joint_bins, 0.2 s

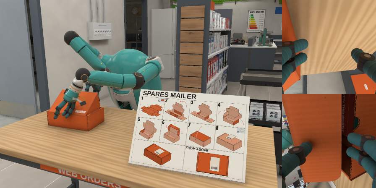R joints 150 33 -117 134 40 -83 -39, 490 8 134, 88 12 -47, -46 -5 -88, 51, tips 0 -34 146, 12 35 147, -12 34 147. L joints 102 34 -45 53 -102 75 45, 721 27 94, 27 -44 -86, 96 21 19, 64, tips 0 42 145, 12 -38 147, -12 -41 147. Torso joints 380. Base. Camera 1609 985 501, -85 -48 -24, -49 87 -1

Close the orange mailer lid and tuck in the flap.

129 135 132 124 143 145 115 114 128 127 128 128 128 128 128 128 128 128 128 128 128 128 128 128 140 128 128 128 128 128 128 128 128 128 128 128 128 128
